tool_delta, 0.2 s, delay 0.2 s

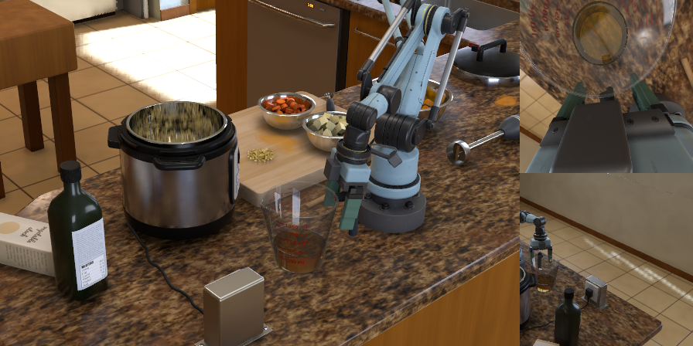R 174 908 1510, -15 99 -4, -27 0 96, 83. Camera 1017, 1 48 88, 100 -2 0

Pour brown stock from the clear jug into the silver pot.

R498501428501492500505
